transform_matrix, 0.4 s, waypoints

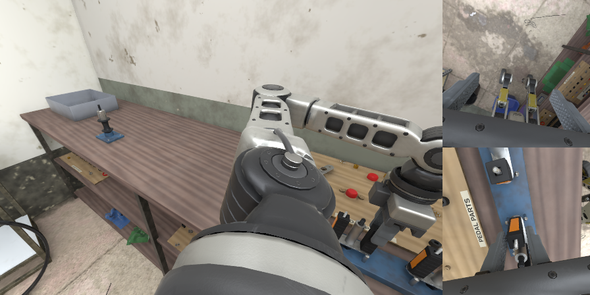R -197 -397 102, 0 0 -100, 29 96 0, 30. L 452 108 357, 0 0 -100, 0 -100 0, 110. Base. Head -74 32. Camera 64 -87 455, 23 -82 -52, -96 -27 0
right matrix: -0.957 0.289 0.000 -0.197 0.289 0.957 -0.003 -0.397 -0.001 -0.003 -1.000 0.102; gripper: 0.030
left matrix: 1.000 0.001 0.001 0.452 0.001 -1.000 -0.001 0.108 0.001 0.001 -1.000 0.357; gripper: 0.110
base: 0.000 0.000 0.000
head: -1.299 0.550

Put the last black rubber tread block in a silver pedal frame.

right matrix: -0.957 0.289 -0.003 -0.197 0.289 0.957 -0.003 -0.398 0.002 -0.003 -1.000 0.145
head: -1.297 0.550
